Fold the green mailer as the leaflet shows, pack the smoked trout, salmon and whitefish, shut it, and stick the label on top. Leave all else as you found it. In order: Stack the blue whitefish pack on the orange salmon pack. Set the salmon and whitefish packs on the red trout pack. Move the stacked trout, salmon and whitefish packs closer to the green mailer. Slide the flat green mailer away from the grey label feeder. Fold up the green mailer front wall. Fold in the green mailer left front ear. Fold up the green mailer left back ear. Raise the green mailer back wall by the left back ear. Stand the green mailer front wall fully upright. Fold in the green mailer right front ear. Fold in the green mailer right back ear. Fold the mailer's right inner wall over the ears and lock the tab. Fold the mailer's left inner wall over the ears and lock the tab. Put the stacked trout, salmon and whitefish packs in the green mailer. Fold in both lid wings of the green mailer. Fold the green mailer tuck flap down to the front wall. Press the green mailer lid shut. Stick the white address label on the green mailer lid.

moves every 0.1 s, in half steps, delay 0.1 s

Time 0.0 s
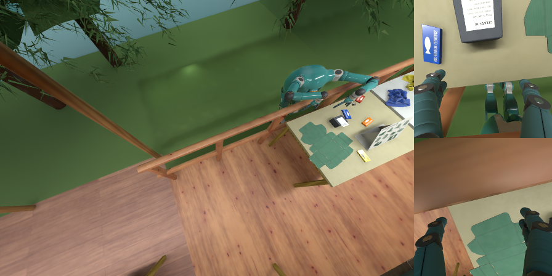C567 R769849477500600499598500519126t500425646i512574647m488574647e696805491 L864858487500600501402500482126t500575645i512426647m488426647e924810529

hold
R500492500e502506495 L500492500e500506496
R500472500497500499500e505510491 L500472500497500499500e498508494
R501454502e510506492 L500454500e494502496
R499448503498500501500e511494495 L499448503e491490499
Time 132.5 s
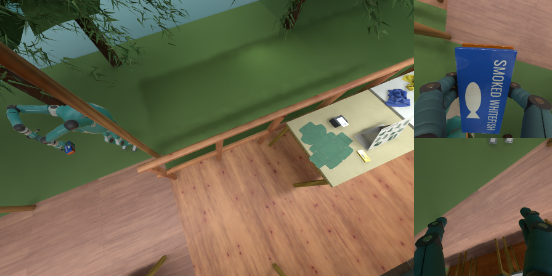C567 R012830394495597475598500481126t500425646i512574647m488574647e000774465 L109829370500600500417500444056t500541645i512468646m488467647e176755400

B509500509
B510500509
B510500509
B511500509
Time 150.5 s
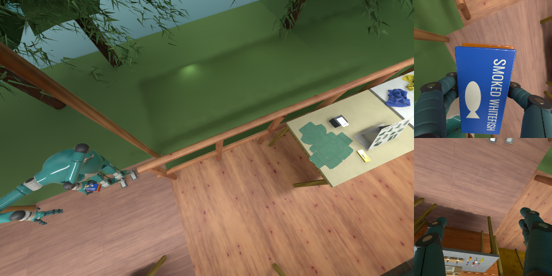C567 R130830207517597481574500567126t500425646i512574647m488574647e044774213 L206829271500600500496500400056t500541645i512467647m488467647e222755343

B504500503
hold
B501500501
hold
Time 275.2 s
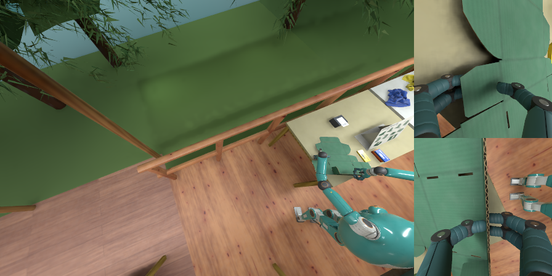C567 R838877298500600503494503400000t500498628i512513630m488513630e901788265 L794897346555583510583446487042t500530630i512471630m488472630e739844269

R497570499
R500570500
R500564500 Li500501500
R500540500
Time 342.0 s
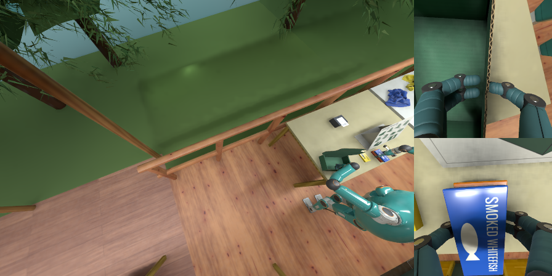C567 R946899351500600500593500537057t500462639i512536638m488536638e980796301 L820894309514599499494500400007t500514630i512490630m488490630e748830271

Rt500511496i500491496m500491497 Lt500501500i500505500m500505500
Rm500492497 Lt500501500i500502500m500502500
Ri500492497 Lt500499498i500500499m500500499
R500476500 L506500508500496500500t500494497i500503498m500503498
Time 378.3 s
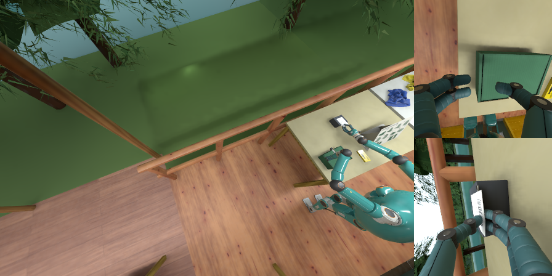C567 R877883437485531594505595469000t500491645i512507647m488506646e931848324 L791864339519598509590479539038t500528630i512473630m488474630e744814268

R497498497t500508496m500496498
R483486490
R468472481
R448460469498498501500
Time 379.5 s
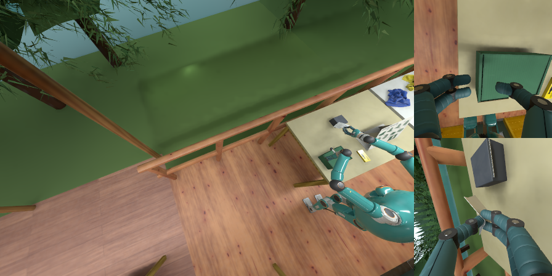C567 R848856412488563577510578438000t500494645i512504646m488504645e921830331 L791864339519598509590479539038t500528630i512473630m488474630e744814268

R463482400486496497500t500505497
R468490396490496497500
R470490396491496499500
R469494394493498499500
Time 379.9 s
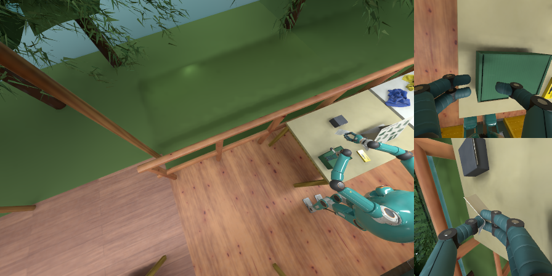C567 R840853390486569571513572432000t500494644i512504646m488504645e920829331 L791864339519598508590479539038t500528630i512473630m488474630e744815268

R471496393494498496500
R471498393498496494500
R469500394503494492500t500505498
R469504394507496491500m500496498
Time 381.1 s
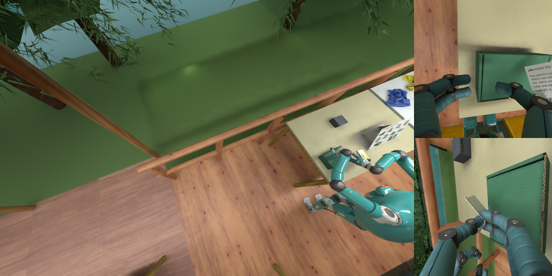C567 R827854341489565575526574439000t500494645i512503646m488504645e900822330 L791865339519598508590479539038t500528630i512473630m488474630e744814268

hold
R502506499498508512500e504498500
R503512497495518524500e510496503
R503514497493520531500e512494504
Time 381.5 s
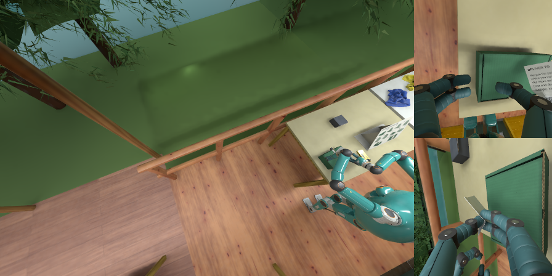C567 R827855341488566574513575435000t500494645i512503646m488504645e901822330 L791864339519598509590479539038t500528630i512473630m488474630e744814268

R503512497493520531500e512496504
R503512497495520530500e512496504
R503512497495520530500e512496502
R503514497493520531500e513510501
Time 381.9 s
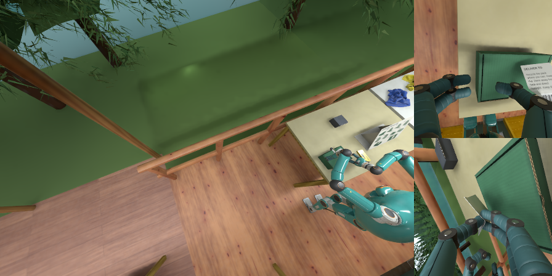C567 R827858340484565574489573433000t500494645i512503646m488504645e904821331 L791864339519598509590479539038t500528630i512473630m488474630e744814268

R505516496493520531500
R506532493497516525500
R505540491503510518500
R503530492504504509500
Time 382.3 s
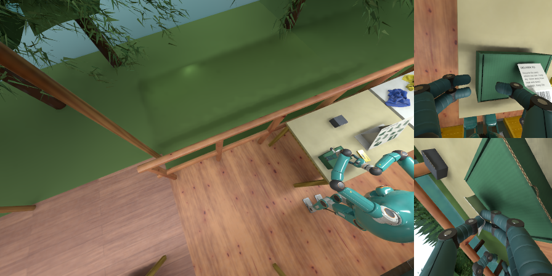C567 R828864339480563575468568434000t500494645i512503646m488504645e906828330 L791865339519598508590479539038t500528630i512473630m488474630e744814268

R501510497
hold
R500500500500500500500m500495498
R500504500
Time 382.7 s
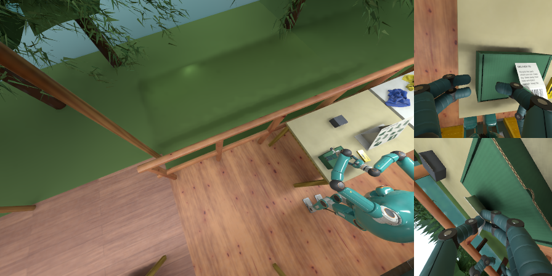C567 R828865339480562575467568435000t500494645i512503646m488504645e907829330 L791864339519598509590479539038t500528630i512473630m488474630e744814268

R503516492
R507530486503500501500 L505502502
R507536484 L532508515498500505500
R505532487 L562516531498500512500
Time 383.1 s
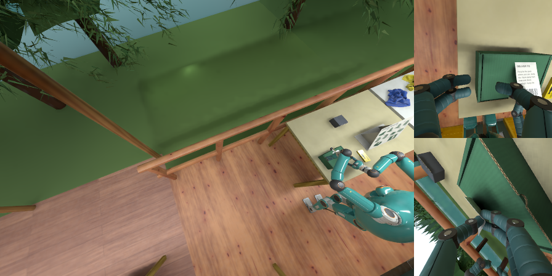C567 R829870336480561576467569436000t500494645i512503646m488503645e907833329 L793865340518598508590481539038t500528630i512473630m488474630e746815271

R505520491 L579520539497498514500
L579520539497498514500
L577520540497500514500
L577520540497500514500
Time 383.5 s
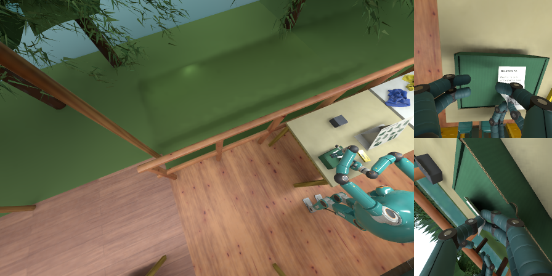C567 R830873335480561576467569436000t500494645i512503646m488503645e907834329 L810870348508600506591491540038t500528630i512473630m488474630e762815284

Rm500495497 L579520539497500514500
L573518535498500512500
L546512522500500506500
hold
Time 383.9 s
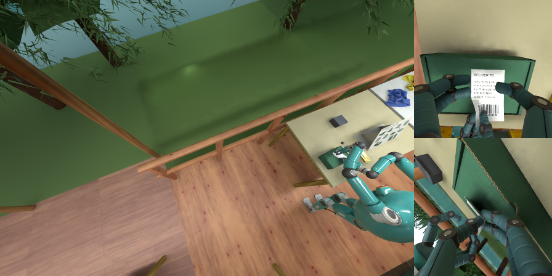C567 R830873335480561576467569436000t500494645i512503646m488503644e907834329 L824873355499600504592499540038t500528630i512473630m488474630e780815292

hold
hold
L500532500
L501560502
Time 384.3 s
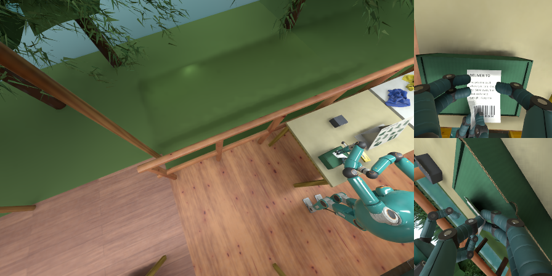C567 R830873335479561576467569436000t500494645i512503646m488503644e907834329 L824878355499600504592499540038t500528630i512473630m488474630e780816292

L500560500
L500538500
L500520500501500502500
R500500500
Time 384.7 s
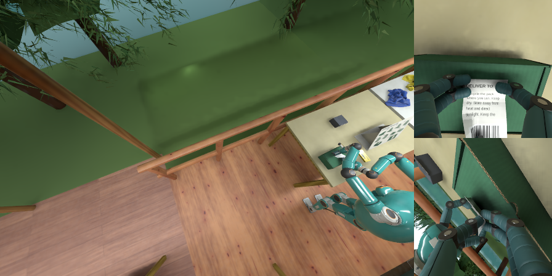C567 R830873335480561576467569436000t500494645i512504646m488503644e907834329 L823884355499600505592499540038t500528630i512473630m488474630e780821292

hold
Li500500501
Rt500503499i500497499m500497499 Lm500499502
Rt500501500i500499500m500499500
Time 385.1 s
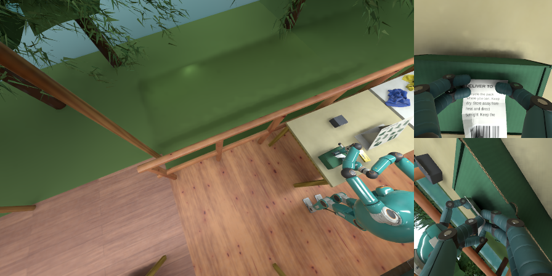C567 R830873335480561576467569436000t500494645i512504646m488503644e907834329 L823884355499600505592500540038t500528629i512473630m488473630e781821292

Rt500499500i500501500m500501500
Rt500498500i500502500m500502500
Rt500497500i500504500m500504500
Rt500495500i500505500m500505500 Li500500502m500499503
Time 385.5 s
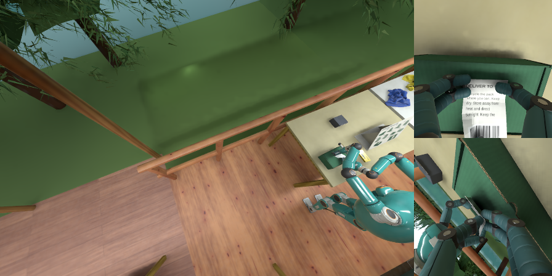C567 R830873335479561576467569436000t500492645i512506646m488505645e907834329 L824884355498600505592500540037t500528629i512473630m488473630e781821292

Rt500489500i500513500m500515501
Rt500490500i500512500m500517501
Rt500492500m500517501
Rm500512501
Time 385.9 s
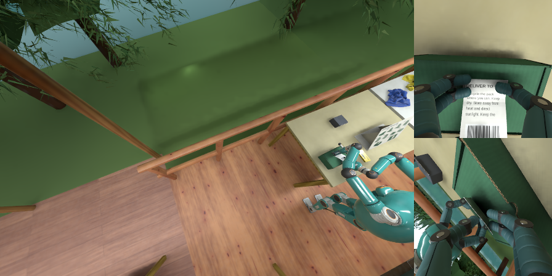C567 R830873335480561576467569436022t500481645i512518646m488522646e907834329 L824884355498600504592500540037t500528629i512473631m488473631e781821292

Rm500509501 Li500499501m500498502
Rm500506501 Lm500498502
Rm500504501
R499498498m500502501
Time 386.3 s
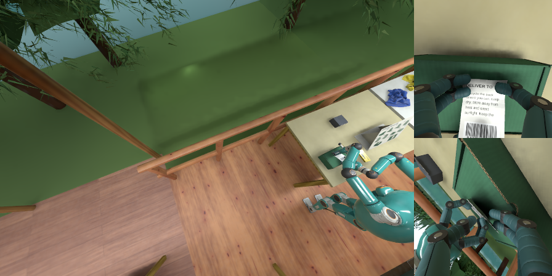C567 R830873335480561576467569436026t500480645i512519646m488526646e907834329 L824884355498600505592500540037t500527629i512473631m488473631e781820292

R499498492m500500501 Lt500501501
R506494461m500499501
R516488433m500498500e471492497 Li500499500
R529464454500496496500m500495500e487448510
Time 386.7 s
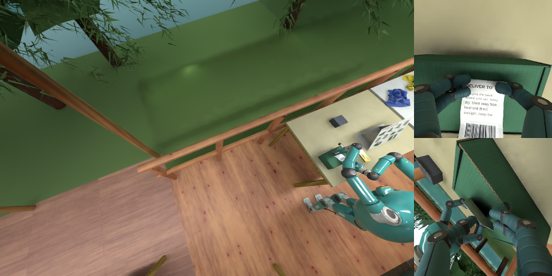C567 R832871326479561576467569435025t500480645i512519646m488525647e904834329 L824884355498600504592500540037t500528630i512474631m488473630e781821292

R538444497502490488500m500494499e519404520 L500506500
R551454535499482483500e563384522 L500490500
R562474557499478477500e597404514 L501474493
R570486564498476475500e616434502 L515478463
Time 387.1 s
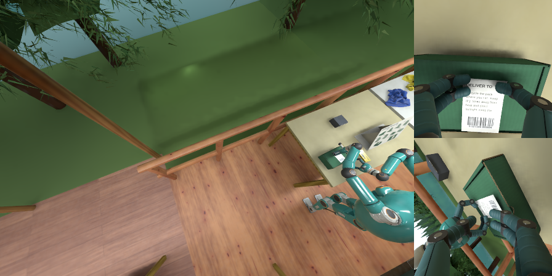C567 R844862334478564574486573433023t500480645i512519646m488520647e915814332 L824880354499600505592500540039t500528630i512472631m488472632e780819292

R568488565499474477500e622452491 L529494438i500501500m500501499
R567490563499474477500e621468483 L523514450
R568488565499474477500 L509518481
R569488567499474477500 L501522497m500501499
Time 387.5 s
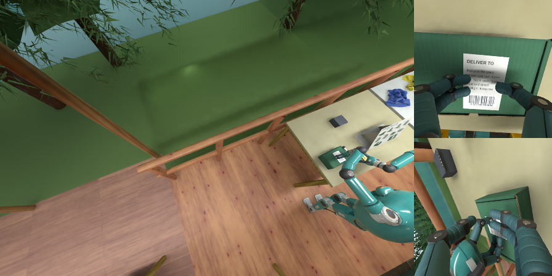C567 R857860346476568569509572432023t500480645i512519646m488520647e941805329 L828882346498600505592499540038t500528630i512473631m488473631e775820290

R563488563500476478500 L500518500
R539492538501486487500 L499492498
L503472492
L516476465e487480495
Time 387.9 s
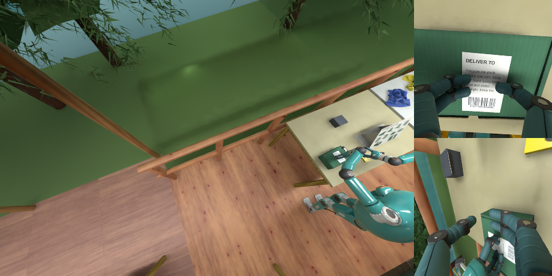C567 R866859355476571566524571433022t500480645i512519646m488520647e953801323 L828881345499600505592499540038t500528630i512473631m488473631e775820290

L529498438
R500502500 L523514450
L509522479
L501524497
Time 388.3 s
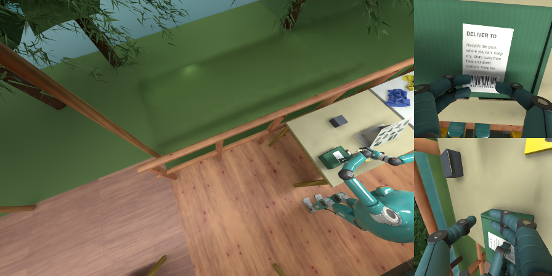C567 R865859355476571567523571433022t500480645i512519646m488520647e953801323 L832883336499600505592499540038t500528630i512473631m488473631e772820289

L500522500
L500512500
hold
Li500499500
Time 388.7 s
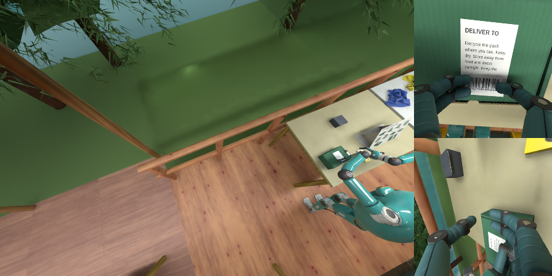C567 R865859354476571567523571433022t500480645i512519646m488520647e952801323 L832884336499600505592499540038t500528630i512474630m488473630e773821289

hold
Rt500495500i500505500m500505500 L500504500t500504500i500494500m500495501
Rt500486500i500514500m500513500 L500480500t500510506i500490507m500490508
Rt500485500i500515500m500515500 L495454498499500498500t500514508i500489508m500489509
L467442488500500496500t500508506i500492507m500491507
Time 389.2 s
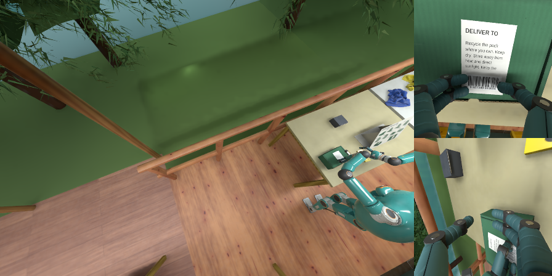C567 R865859355476571567523571433043t500469645i512529646m488530647e953801324 L832880336499600504592499540055t500537634i512465635m488465636e772818289

Rt500495500i500506500 L436450476501500493500t500502502i500497503m500497503
L421456470501500491500t500499501i500500501
L419456471501500491500m500501500
L421456470501500491500t500499499
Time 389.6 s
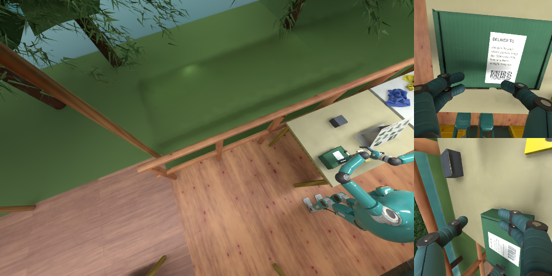C567 R865859355476571567523571433054t500464645i512535646m488535647e953801323 L817870330505600506591493540060t500539638i512462638m488462639e756814280

L421456470501500491500t500500499
L421456470501500491500
L419456471501500491500
L419458471501500491500
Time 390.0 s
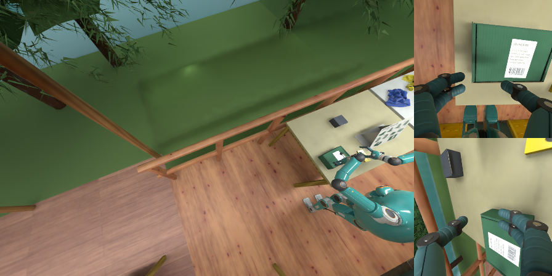C567 R865859355476571567523571433054t500464645i512535646m488535647e953801323 L800860324512599507591486540060t500539637i512462638m488462639e742810265

L426460472501500491500
L454474482
hold
hold
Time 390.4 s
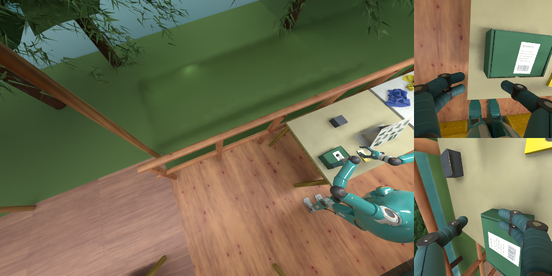C567 R865859354476571567523571433054t500464645i512535646m488535647e953801323 L789854320516598507590482540060t500539637i512462638m488462639e736807256

hold
hold
hold
hold
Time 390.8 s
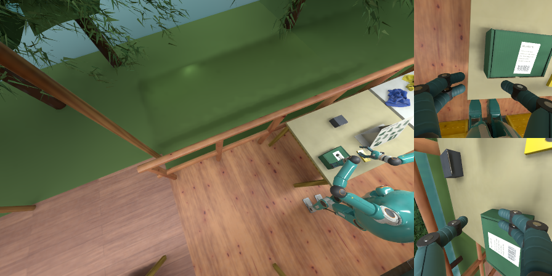C567 R865859355476571567523571433054t500464645i512535646m488535647e952801324 L789854320516599507590483540060t500539637i512462638m488462639e736807257

hold
hold
hold
hold
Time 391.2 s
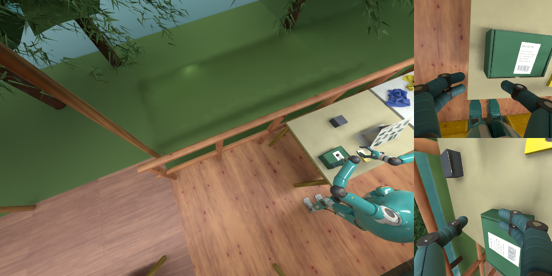C567 R865859355476571567523571433054t500464645i512535646m488535647e952801324 L789854320516599507590483540060t500539637i512462638m488462639e736807257

hold
hold
hold
hold
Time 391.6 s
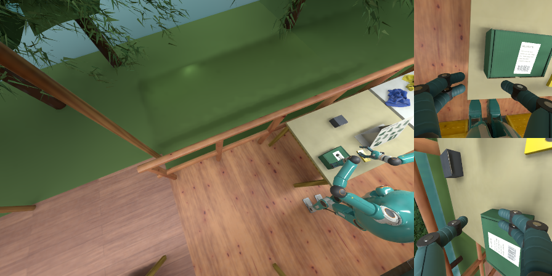C567 R865859355476571567523571433054t500464645i512535646m488535647e952801324 L789854320516599507590483540060t500539637i512462638m488462639e736807257

done
